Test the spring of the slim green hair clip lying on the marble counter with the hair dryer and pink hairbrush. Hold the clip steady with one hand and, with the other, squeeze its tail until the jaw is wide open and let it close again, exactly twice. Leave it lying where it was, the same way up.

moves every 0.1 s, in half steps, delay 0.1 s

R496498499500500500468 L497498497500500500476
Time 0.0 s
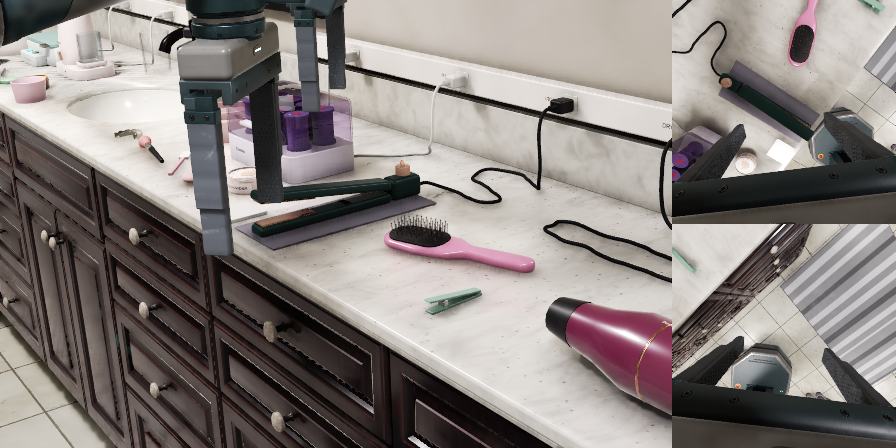C520 R479579465500600500474500404128e414523410 L495582604500600500474500403128e436528664

R500502506500498497500 L501500490500498500500
R508508517501496493460 L510504476501492499460
R520518531501490487468 L523510458501486499476
R528524545502486482460 L533518439500480497468
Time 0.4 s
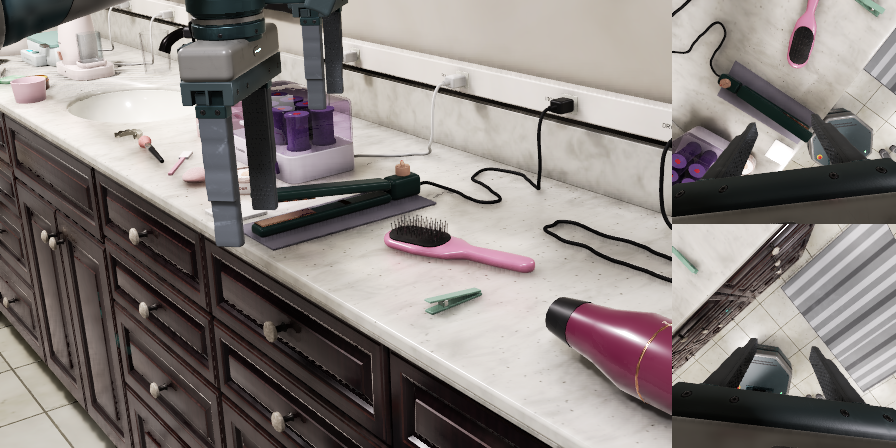C520 R479579466502600500475500403070e414523410 L496583602500600500476500403080e437528663

R538532558502482473468 L544524422500476497500
R545538571503480469460 L554530407500470497476
R549546581502478465468 L560534396501466496500
R553550588503476463500 L564538386501462496500e571506396
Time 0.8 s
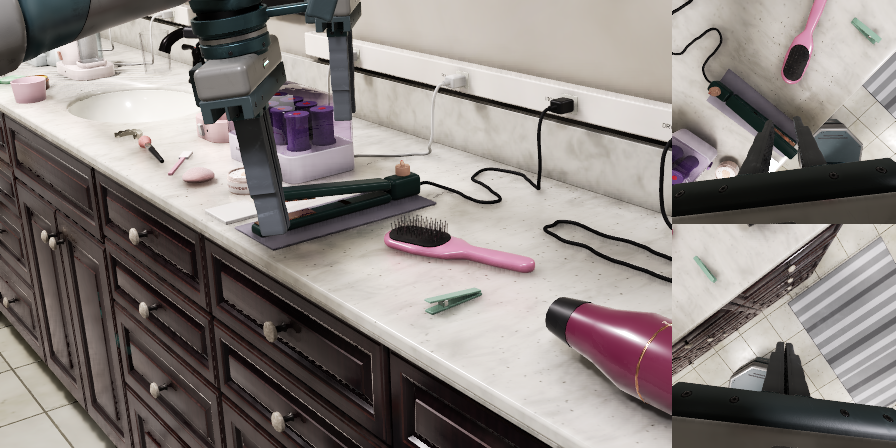C520 R486584475515599501484504401000e416526413 L503587591501600500489500401032e444528655

R557552592503474460500 L569540382500462494500e571504384
R557552592503472460500 L567542380500460494500
R557554592503472460500 L569544382500460494500
R557554592503472460500 L569546382501460493500
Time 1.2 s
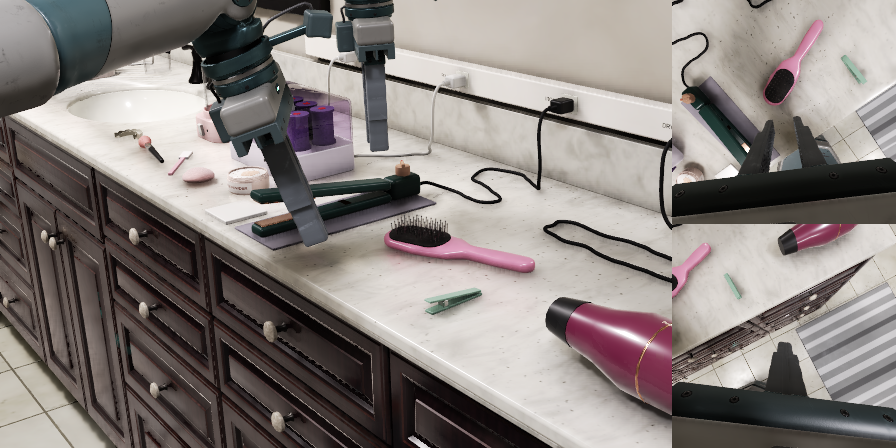C520 R495593489534594506499506400000e420532417 L514594573502600501510501400032e455529639

R559554591504474459500 L567550383501460493500
R559556591504474459500 L567554383501460493500
R559558585504474459500 L564558386500462494500
R556558582503474460500 L561560391500462494500
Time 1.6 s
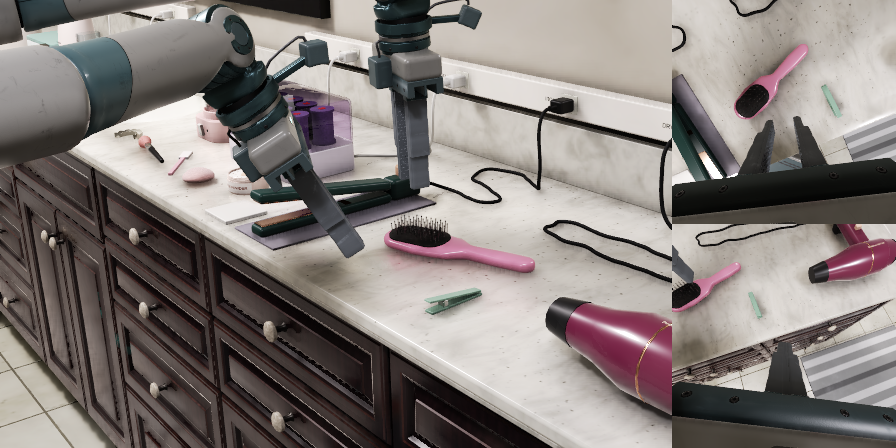C520 R505602503551585513514506401000e424540422 L525602555504600503531502405032e463532619

R552556572503474463500 L557562401500464494500e522536360
R548554565503476466500 L549562413500466494500
R544550553503480469500 L540562430500470494500
R538546541502484473500 L531560444500474494500
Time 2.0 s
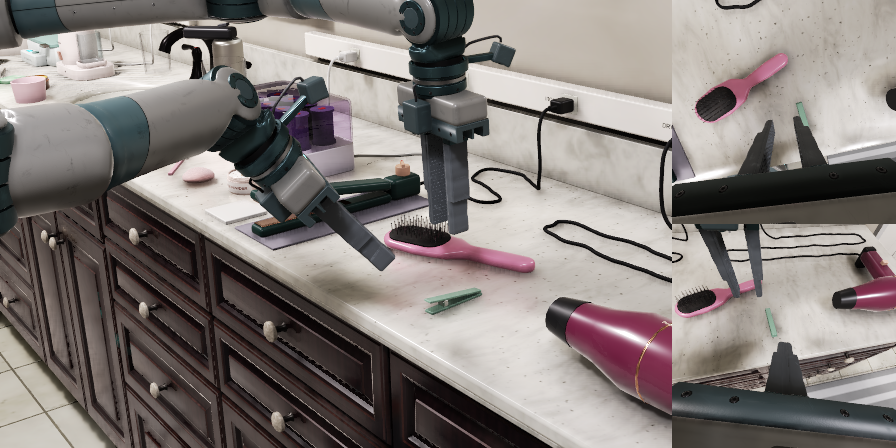C520 R513611515564574522528504404000e426551427 L534612540505600504549501413032e467537598

R531540531502486479500 L521556462500480494500
R525534523502490482500 L514550475501484496500
R517522514501492487500 L507536487500488497500
R510514507 L501520493
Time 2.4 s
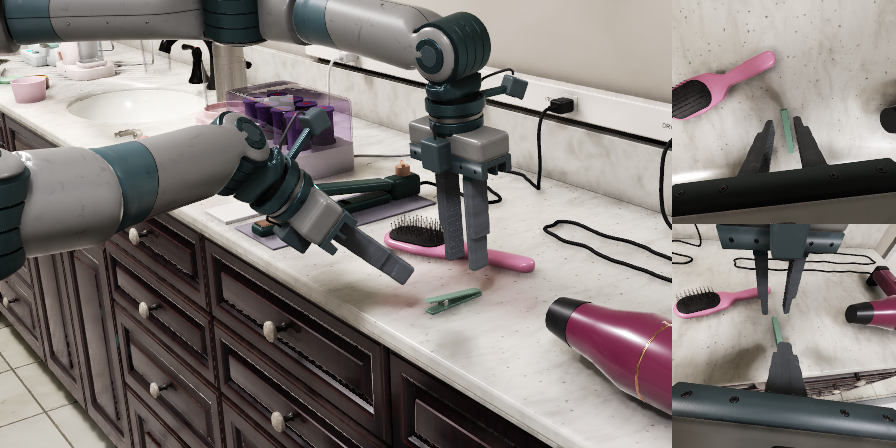C520 R518617520570566527536501407000e426559430 L538621534506600505558501419032e468543586

hold
R499500501
hold
hold
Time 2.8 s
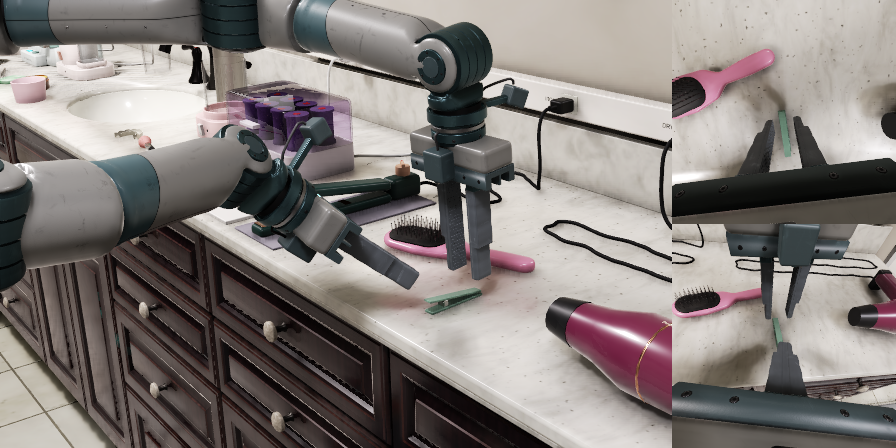C520 R520619521571564528537500407000e426562431 L538622533507600505560500420032e468545584

hold
hold
R496496499 L494496500
L492496500
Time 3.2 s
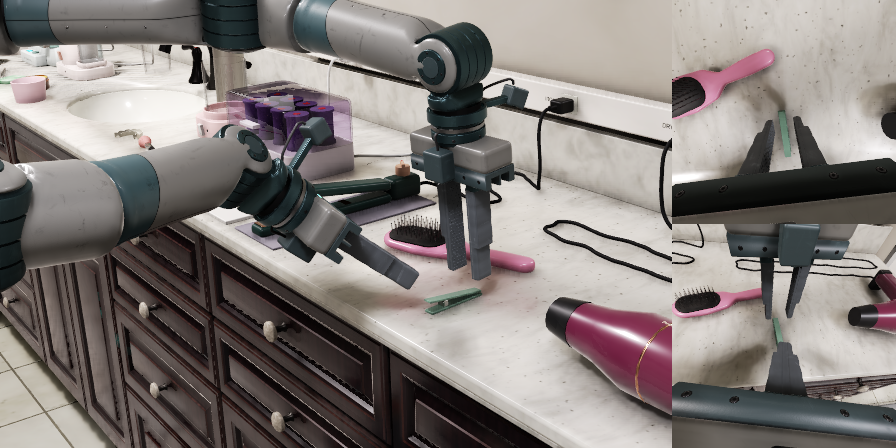C520 R520619521571564529537500407000e426562431 L538623533507600505560500420032e468545584

hold
hold
hold
hold
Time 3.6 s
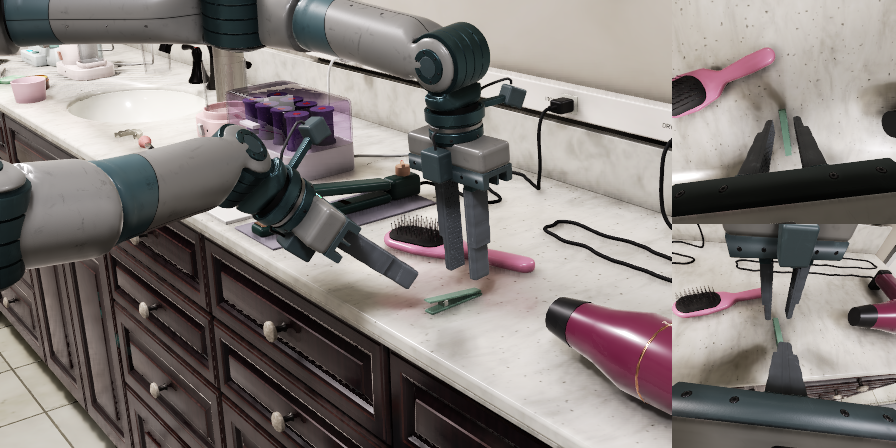C520 R519618520571564529537500407000e425562431 L538622533507600505560500420032e468545585

R503498503 L499516501
R508500506 L499534504501500499497
R517502511 L499546504
R523504514 L499546504501500499497
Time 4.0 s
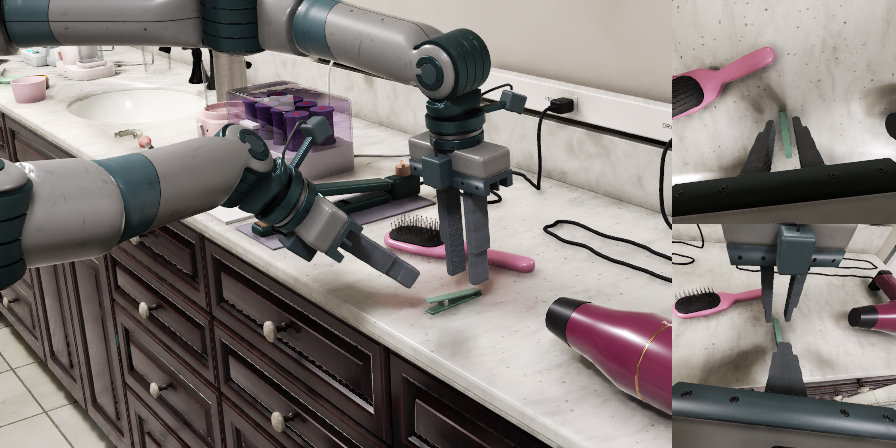C520 R520618521571564529537500407000e426562431 L538625533507600505560500420029e468546584

R527508516 L497532500
R525510514499500499500 L497522500500500500497
R524514513
R520516511 L497502500500500500497
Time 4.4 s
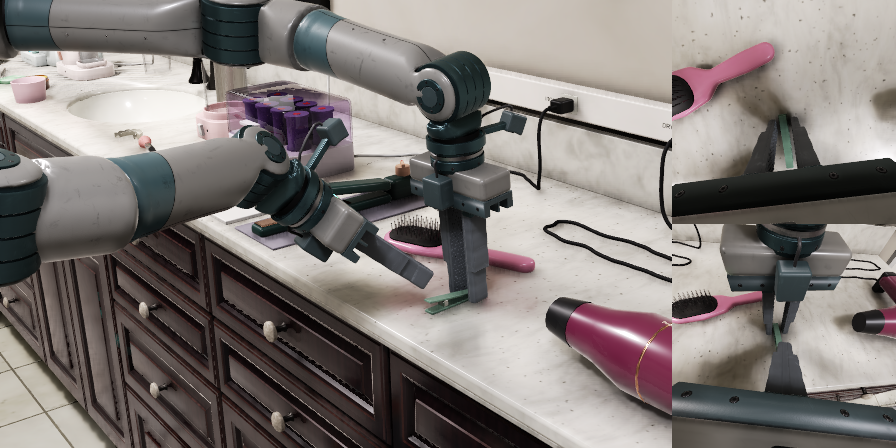C520 R525620523571565528537500407000e427562435 L538631534507600506560500420023e467550584

R514518506
R507516504 L496498499500500500497
hold
L496498499500500500497
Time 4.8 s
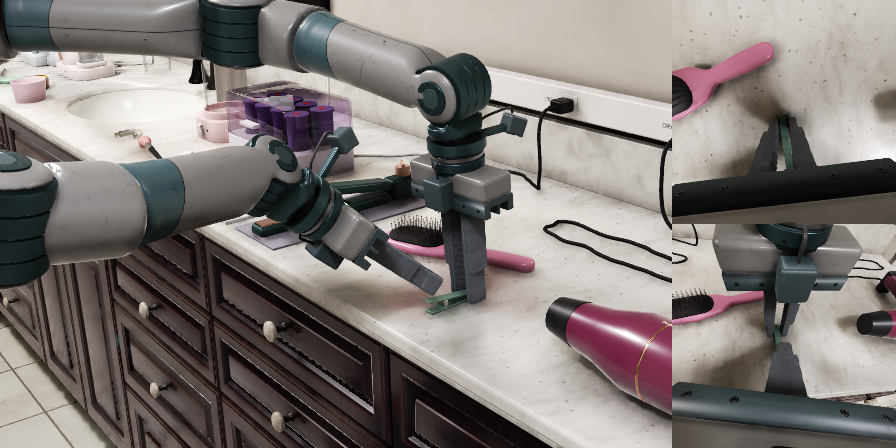C520 R527623525571564528537500407000e428564439 L538631534507600506560500420017e467550583

hold
L497498500500500500497
hold
hold
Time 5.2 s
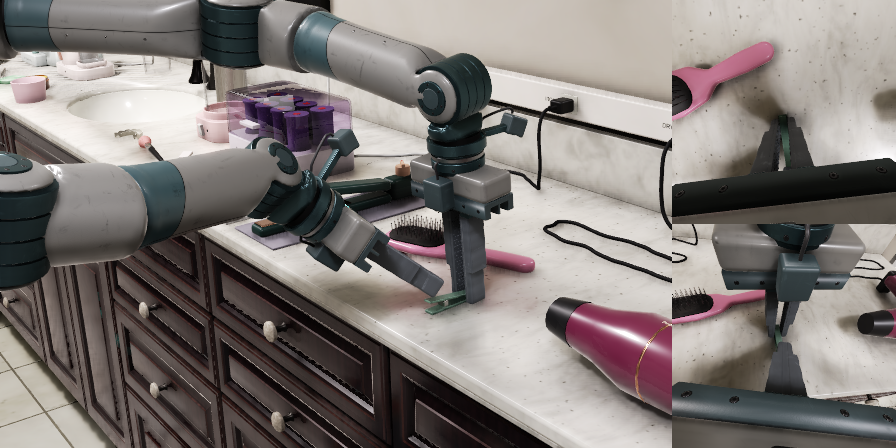C520 R527623525571564528537500407000e428564439 L538631534507600506560500420014e467550583

R499506499
R499514499
R499520499
R499522499
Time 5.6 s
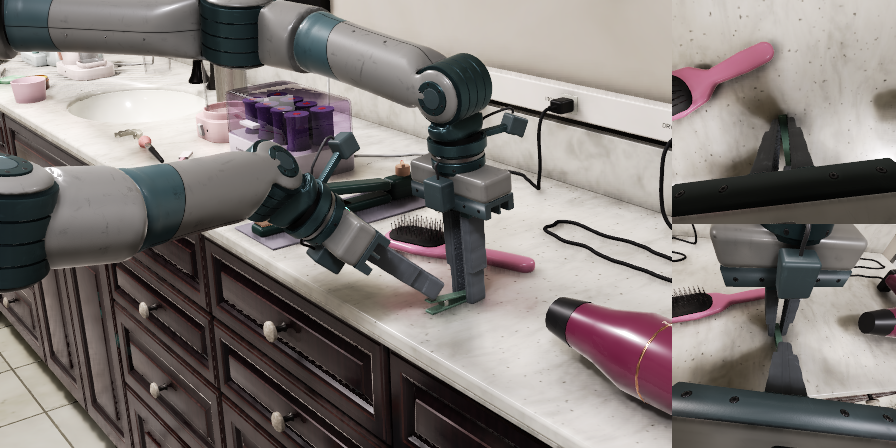C520 R527625525571564528537500407000e428565439 L538631534507600506560500420014e467550583

R499524499
R497522500
R497516500
hold
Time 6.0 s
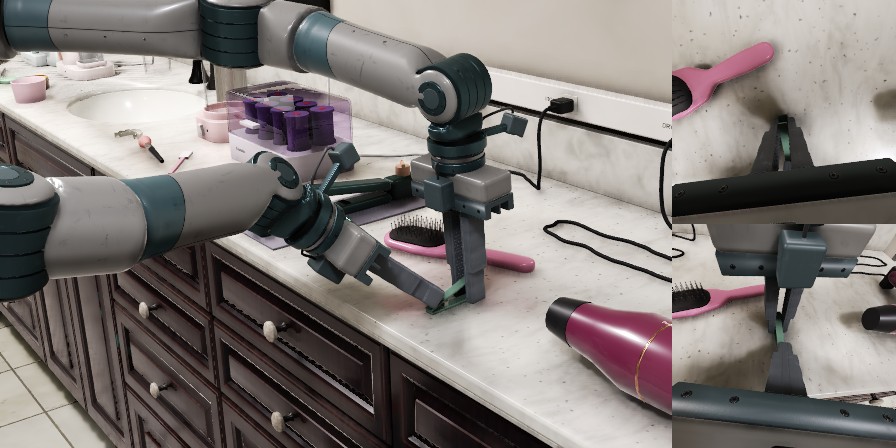C520 R527627525572564528537500407000e428567440 L538631534507600506560500420014e467550583

hold
hold
R497500497
R497490497
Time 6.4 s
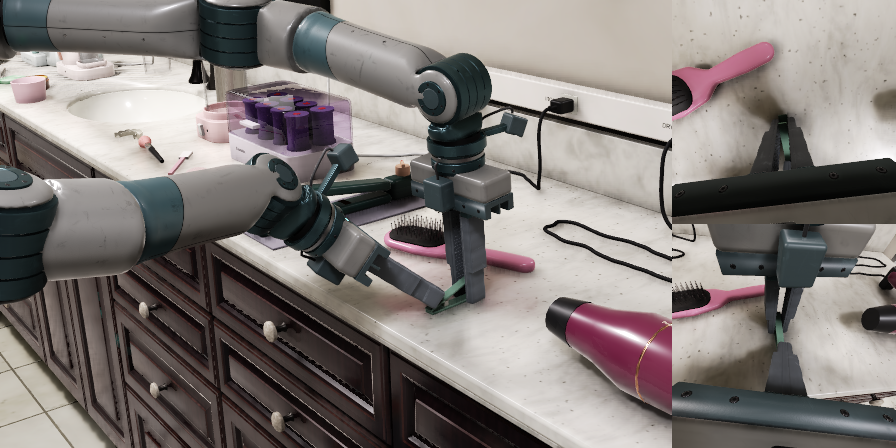C520 R527627525572563529537500407000e428567440 L538631534507600506560500420014e467550583

R499480499
R497474500
R497474500
hold
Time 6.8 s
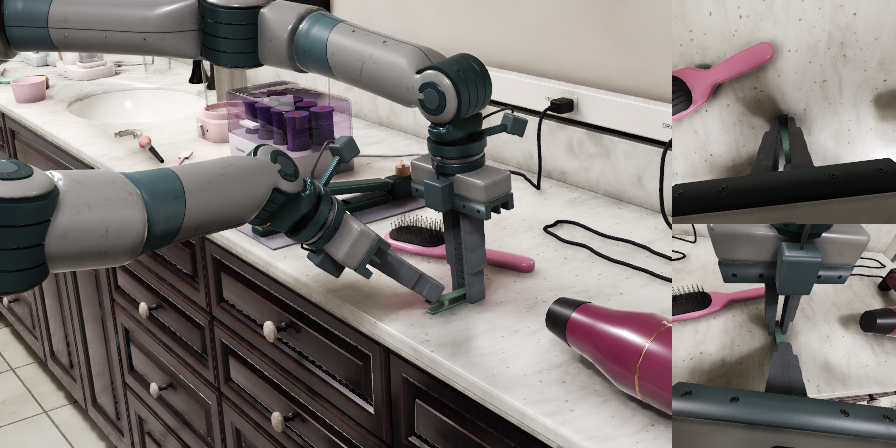C520 R527625525571564528537500407000e428565439 L538631534507600506560500420014e467550583

hold
R499498499
R499506499
R499512499
